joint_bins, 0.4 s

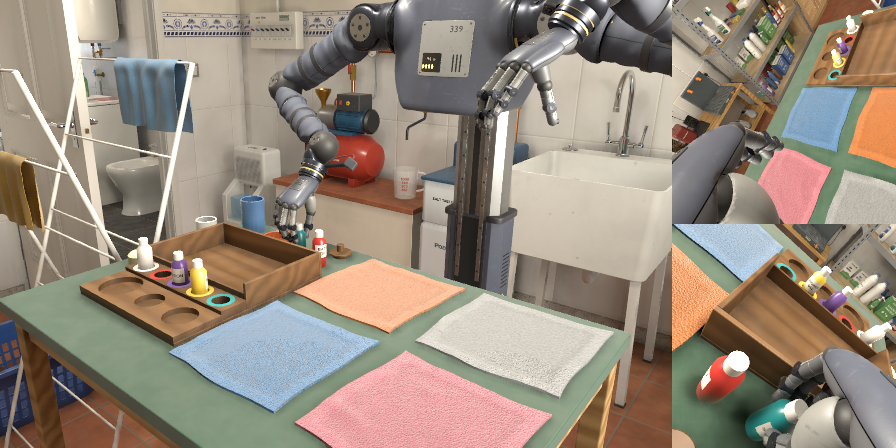R joints 0 65 -58 130 -8 -60 82, 319 -248 58, 0 0 -100, 100 -1 0, 25, tips 15 27 124, 22 67 125, 4 67 125, -13 61 122, -28 63 109. L joints 4 78 15 136 91 -76 5, 380 281 382, 0 0 -100, -77 64 0, 96, tips 15 12 123, 21 -106 124, 4 -106 125, -13 -107 122, -28 -104 102. Torso joints 872. Base. Camera 1237 634 507, -73 -61 -32, -64 77 -1

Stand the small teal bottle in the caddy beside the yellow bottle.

131 135 132 142 137 120 125 25 128 128 128 128 128 128 128 128 128 128 128 128 128 128 128 128 128 128 128 128 128 128 255 128 128 128 128 128 128 128 128 128 128 128 128 128 128 128 128 128 128 128
